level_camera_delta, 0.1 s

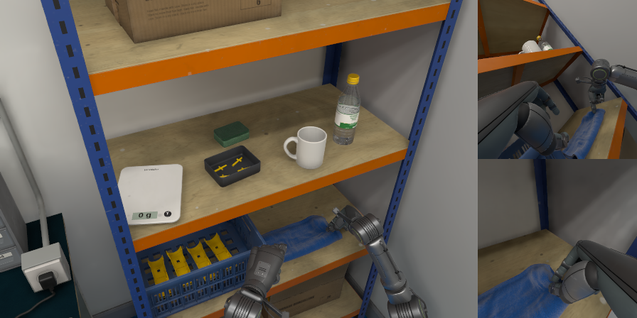R 314 1106 1015, -46 84 29, 50 -2 87, 0, tips 19 43 148, 19 63 150, 8 53 75, -12 51 67, -26 50 61. L 104 969 756, 28 70 66, -28 71 -64, 25, tips 18 -26 148, 18 -86 149, 7 -52 89, -12 -48 79, -25 -46 70. Camera 1682, -1 62 79, 100 2 0

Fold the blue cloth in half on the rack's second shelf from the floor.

R501488492500498501500t500513496i502486495m500500500r500500500l501499501 L500500500500500500499t500500500i499500500m500500500r500500500l500500500
